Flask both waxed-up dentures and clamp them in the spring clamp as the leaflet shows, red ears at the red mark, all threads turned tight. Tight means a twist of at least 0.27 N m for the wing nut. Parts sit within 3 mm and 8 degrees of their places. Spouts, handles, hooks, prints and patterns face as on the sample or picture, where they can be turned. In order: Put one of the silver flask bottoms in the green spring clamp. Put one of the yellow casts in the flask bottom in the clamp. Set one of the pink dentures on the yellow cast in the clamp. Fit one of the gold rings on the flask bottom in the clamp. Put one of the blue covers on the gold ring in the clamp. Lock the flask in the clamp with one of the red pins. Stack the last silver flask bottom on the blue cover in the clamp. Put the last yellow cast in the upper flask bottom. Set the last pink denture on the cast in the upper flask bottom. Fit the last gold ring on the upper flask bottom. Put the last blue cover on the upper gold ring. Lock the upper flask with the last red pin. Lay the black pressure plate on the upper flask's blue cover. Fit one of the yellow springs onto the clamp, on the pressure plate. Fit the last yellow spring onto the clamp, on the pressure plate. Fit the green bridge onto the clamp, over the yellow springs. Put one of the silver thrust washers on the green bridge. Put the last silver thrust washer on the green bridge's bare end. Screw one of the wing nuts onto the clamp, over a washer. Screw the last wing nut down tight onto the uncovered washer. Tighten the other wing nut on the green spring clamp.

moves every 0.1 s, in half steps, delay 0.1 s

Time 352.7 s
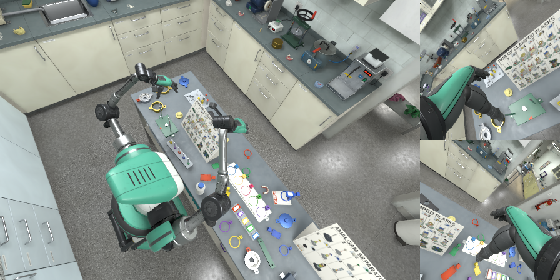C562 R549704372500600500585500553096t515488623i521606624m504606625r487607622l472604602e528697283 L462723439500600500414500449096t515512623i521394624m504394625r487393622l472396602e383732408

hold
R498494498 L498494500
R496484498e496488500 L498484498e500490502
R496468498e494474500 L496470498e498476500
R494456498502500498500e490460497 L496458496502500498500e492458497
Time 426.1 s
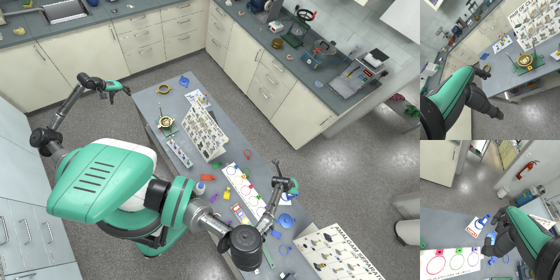C562 R623744311499600501600501505019t517522606i517569607m506543574r490540565l479539559e547660250 L390728432499600502429501429095t515509624i523399626m506398626r490460566l478460559e329716353

R554602433498564498500m500500501r500500501l500500501 L418468499496482500500
R554602433498562498500 L442478500498486500500
R554604435498562500500i500501500 L462486500498492500500
R554604435498562500500e555576544 L482494499500496500500
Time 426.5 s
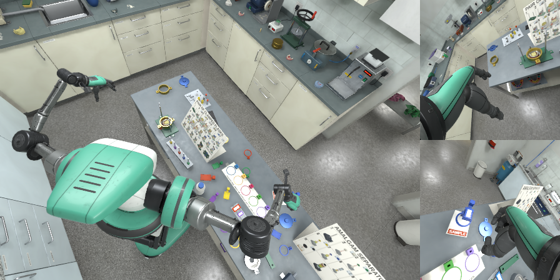C562 R632762298500600501594500466019t517523606i517571607m506543574r490540566l479539560e554666256 L377724432500600501437501423095t515509624i523399626m506398626r490460566l478460559e325709348

R554604437498562500500e551586545
R550602439498560500500
R546598445498554500500
R535588454498544500500
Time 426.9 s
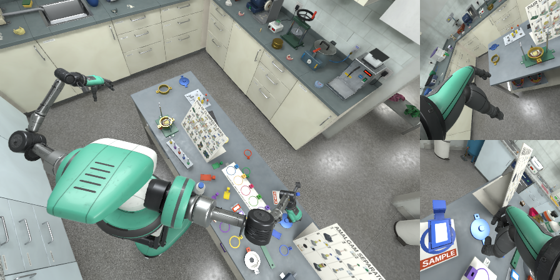C562 R643782285500600500571500430019t517523606i517571607m506543575r490540566l479539560e564683264 L376723432500600501437501422095t515509624i523399626m506398626r490460566l478460559e324707346

R524574467498532500500 L498500500
R511554483500518500500
R502538494
R498520500
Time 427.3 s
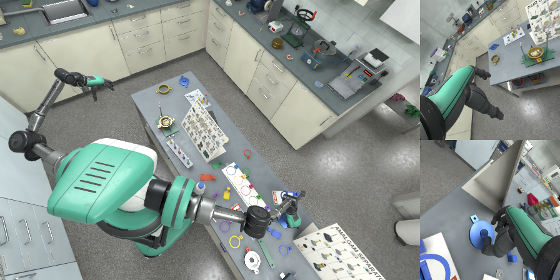C562 R648796279500600500556500417019t517523606i517571607m506543575r490540566l479539560e568701270 L376723432500600501437501422095t515509624i523399626m506398626r490460566l478460559e324707346

hold
hold
R498512502498500502500
R496522502
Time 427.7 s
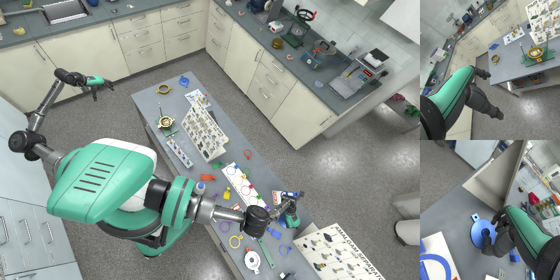C562 R648798279500600499556499417019t517523606i517571607m506543575r490540566l479539560e568703270 L376723432500600501437501422095t515509624i523399626m506398626r490460566l478460559e324707346

R496530502
R500530500
R500528500
R500518500
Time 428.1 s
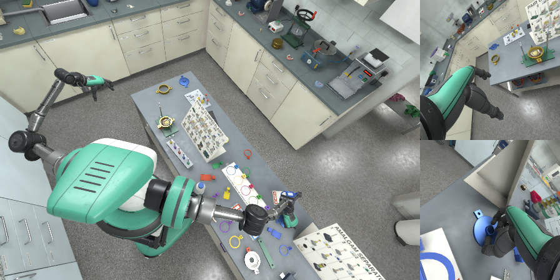C562 R647803279499600499556499417019t517523606i517571607m506543575r490540566l479539560e568707271 L376723432500600501437501422095t515509624i523399626m506398626r490460566l478460559e324707346

R500510500
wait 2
Rt500500501i499500502
hold
R498506500 L502498500
Rt501503500i500498501
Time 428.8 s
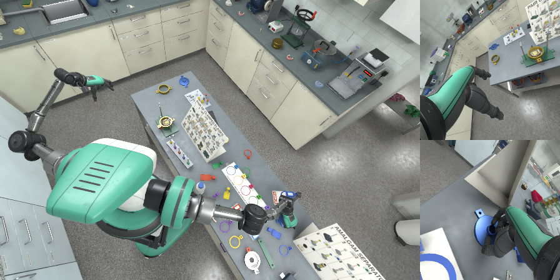C562 R647804279500600499556499417019t516523606i517570607m506543575r490540566l479539560e568709272 L376723432500600501437501422095t515509624i523399626m506398626r490460566l478460559e324707346

R498506500t501505500i501495501
hold
Ri500496500
Rt500501500i500495500
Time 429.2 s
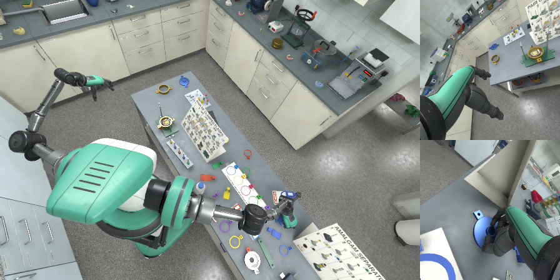C562 R647804279500600499556499417012t517527606i518565607m506543575r490540566l479539560e568709272 L376723432500600501437501422095t515509624i523399626m506398626r490460566l478460559e324708346

Rt500497500
Rt500499500i500499500
Rt500505499i500497499m500500498r500500498l500500498
Rt501510497i501495497m500500497r500500497l501500497
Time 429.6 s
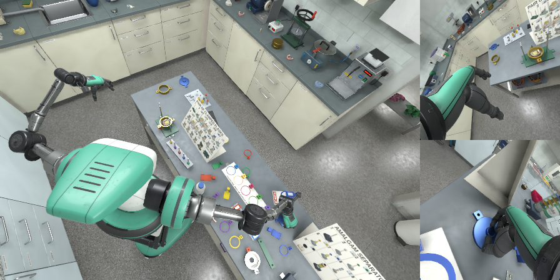C562 R647804279500600499556499417012t517526606i518563607m506543574r490540566l479539560e568709272 L376723432500600501437501422095t515509624i523399626m506398626r490460566l478460559e324708346

Rt501510497i501493497m500500497r500500497
Rt501510497i502490497m500500497r500500497l501501497
Ri502490496m500500497r500500497
Rm500500497r500500497l500500498
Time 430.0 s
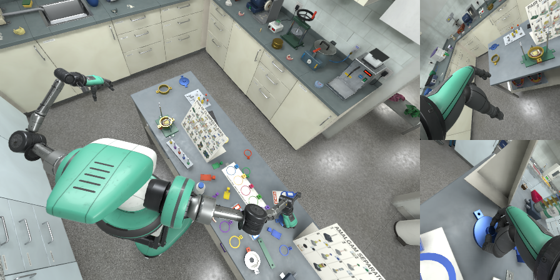C562 R647804279500600499556499417010t517529606i518564607m506543570r490540562l479540556e568709272 L376723432500600501437501422095t515509624i523399626m506398626r490460566l478460559e324708346

Rm500500497r500500497l500500498
hold
R500504502m500500497r500501497l500501498
R498488502
R494466504m500500497l500501498
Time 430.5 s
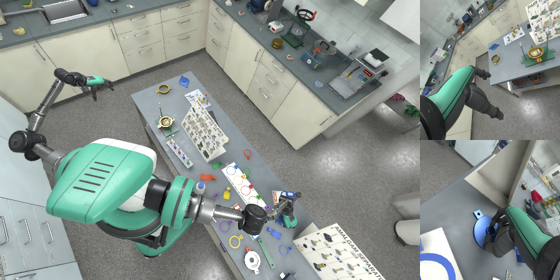C562 R647804279500600499556499417010t518529607i518564608m506543566r490540558l479540553e568708272 L376723432500600501437501422095t515509624i523399626m506398626r490460566l478460559e324708346

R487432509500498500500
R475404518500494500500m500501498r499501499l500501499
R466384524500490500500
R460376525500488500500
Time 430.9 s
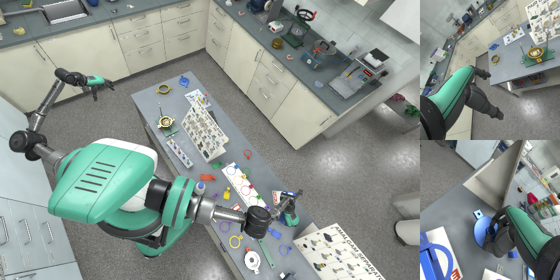C562 R644790282500600499559499419010t518529607i518563608m506544563r490541557l478541551e566691267 L376723432500600501437500422095t515509624i523399626m506398626r490460566l478460559e324708346

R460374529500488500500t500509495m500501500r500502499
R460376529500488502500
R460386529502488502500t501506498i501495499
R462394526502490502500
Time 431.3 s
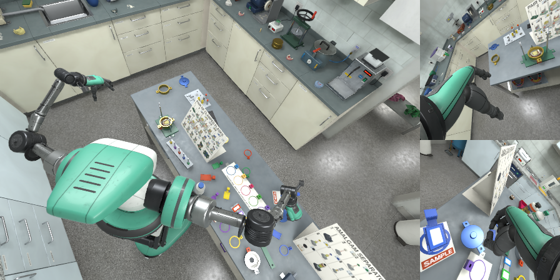C562 R636764288500600499565499424000t518537603i520554603m506545563r490543556l478542551e559672261 L376723432500600501437501422095t515509624i523399626m506398626r490460566l478460559e324708346

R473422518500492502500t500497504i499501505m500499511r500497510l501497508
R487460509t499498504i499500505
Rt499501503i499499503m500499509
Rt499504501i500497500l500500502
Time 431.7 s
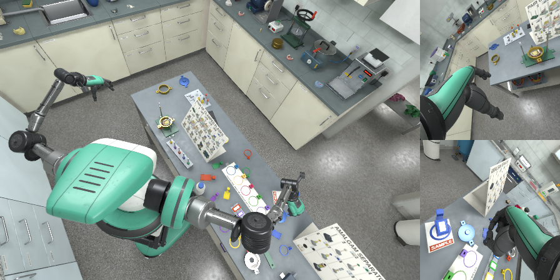C562 R631752291500600499569499427000t518537606i519554608m506544571r490540563l479539557e556666259 L376723432500600501437501422095t515509624i523399626m506398626r490460566l478460559e324708346

Rt500501500i500503500
R504510496t500494500i499509500
R508524493502496500500t500488500i498514499
R519548487504494500500t500486501i498515500
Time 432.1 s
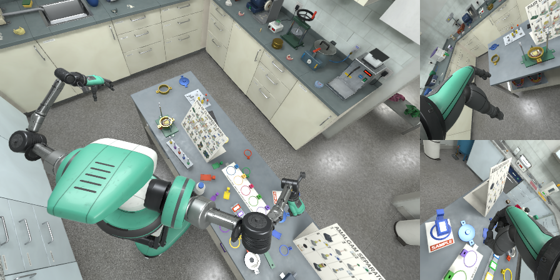C562 R632753290500600499569499427000t517536607i519558608m506543574r490540566l479539559e556667259 L376723432500600501437501422095t515509624i523399626m506398626r490460566l478460559e324708346

R527572484506492500500t500489501
R529594482506490500500
R529608482508488501500t500498499
R521610487508488501500
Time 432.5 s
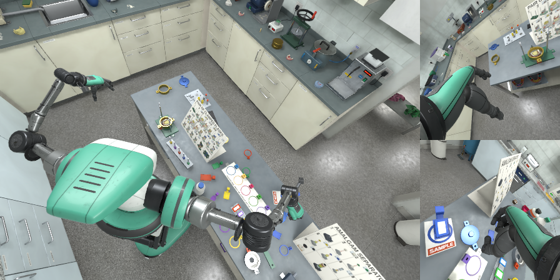C562 R637769287499600503573503432019t517523607i517571608m506543574r490540566l479539559e561676260 L376723432500600501437501422095t515509624i523399626m506398626r490460566l478460559e324708346

R510604493508488501500t499500499
R502590498506490500500
R500574500
R498552500500498500500
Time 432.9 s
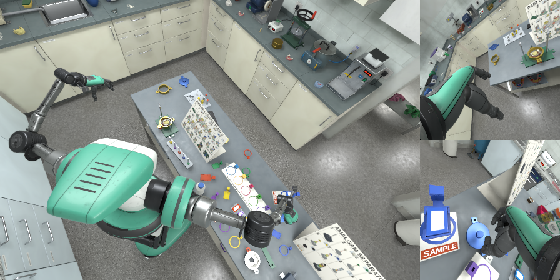C562 R639788286497600508578507438018t517523606i517571608m506543574r490540566l479539559e564684262 L376723432500600501437501422095t515509624i523399626m506398626r490460566l478460559e324708346

R500534500
R500518498
hold
hold
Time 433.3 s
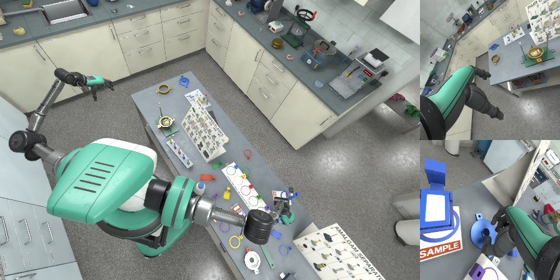C562 R639796286497600508578507438018t517523606i517571608m506543574r490540566l479539559e566690264 L376723432500600501437501422095t515509624i523399626m506398626r490460566l478460559e324708346

hold
hold
R500516502
R500532502498502500500
R500538502
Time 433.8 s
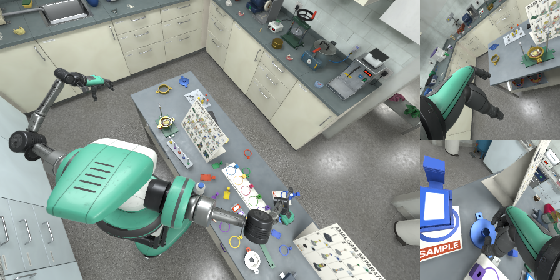C562 R639797286497600508578507438018t517523606i517571608m506543574r490540566l479539559e566690265 L376723432500600501437501422095t515509624i523399626m506398626r490460566l478460559e324708346

R500530502
hold
R498504500
hold
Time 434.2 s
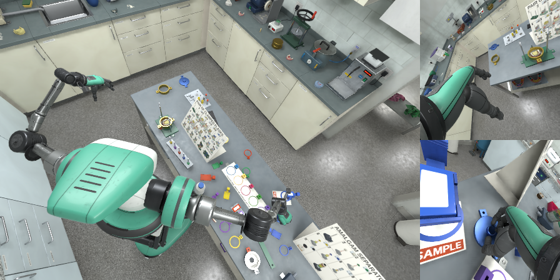C562 R639803286497600507578507438018t517523606i517571608m506543574r490540566l479539559e567695266 L376723432500600501437501422095t515509624i523399626m506398626r490460566l478460559e324708346

R500502500
hold
Rt500503500i500497500
Rt501505500i501495500
hold
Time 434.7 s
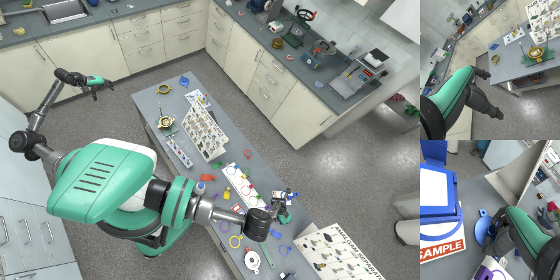C562 R639803286497600507578506438016t517525606i517569608m506543574r490540566l479539559e567695266 L376723432500600501437501422095t515509624i523399626m506398626r490460566l478460559e324708346

Ri501495500
Rt500497500i500495500
Ri500498500
Rt500502499i500498499m500500499
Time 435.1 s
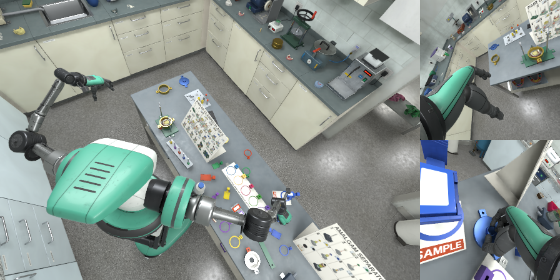C562 R639803287497600507578507438012t517526606i518563608m506543574r490540566l479539559e567695266 L376723432500600501437501422095t515509624i523399626m506398626r490460566l478460559e324708346

Rt501508498i501495497m500500497r500500497l501501498
Rt501510497i501492496
Rm500500497r500500497l501500497
Rt501510497i502490496m500500497r500500497l500500498
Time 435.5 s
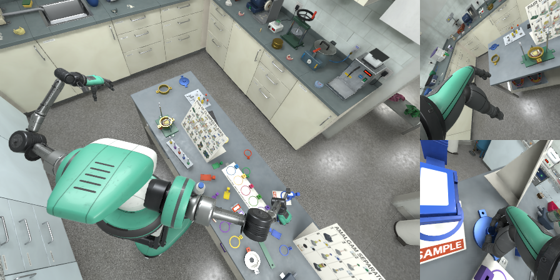C562 R639803287497600507578507438010t517528606i518563607m506543572r490540564l479540558e567695266 L376723432500600501437501422095t515509624i523399626m506398626r490460566l478460559e324708346

Rm500500497l500500498
Rm500500497r500500497l500500498
R500498500t500509496m500500497l501501498
R500482500m500500497r500501497l501501498
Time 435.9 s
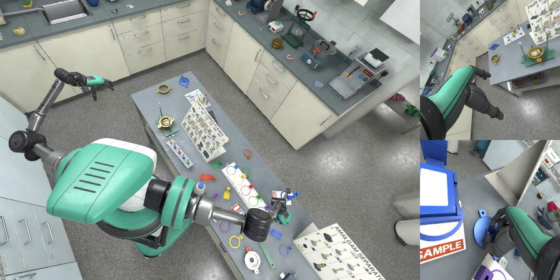C562 R639803286497600507578507438010t518529607i518563608m506543568r490540560l479540555e567695266 L376723432500600501437501422095t515509624i523399626m506398626r490460566l478460559e324708346

R500462500500498500500
R502428500500494498500i501489494m500500497r500501498l500500498
R498400500498490498500
R492382505498486500500
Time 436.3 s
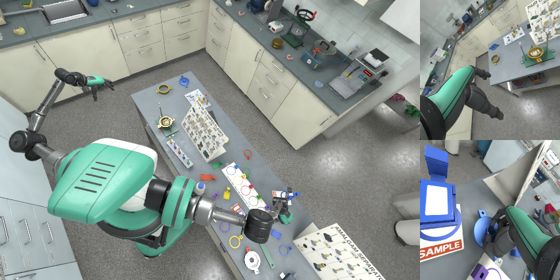C562 R639794287498600506580506440010t518529607i518563608m506543564r490541558l479541552e565685263 L376723432500600501437500422095t515509624i523399626m506398626r490460566l478460559e324708346

R481378513498482500500m500501499r499501499l500501499
R464384526498482500500
R447392539498482500500
R431404552496480500500m500501500r500501499
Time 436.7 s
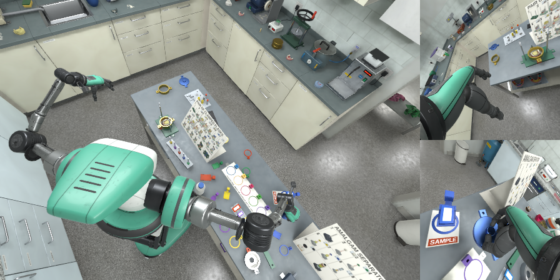C562 R635772289498600505585504448010t518529607i518563608m506544563r490542557l478541551e559672259 L376723432500600501437501422095t515509624i523399626m506398626r490460566l478460559e324708346

R422414557496480500500
R420424559498482500500
R426432555498486500500
R437444548500488500500
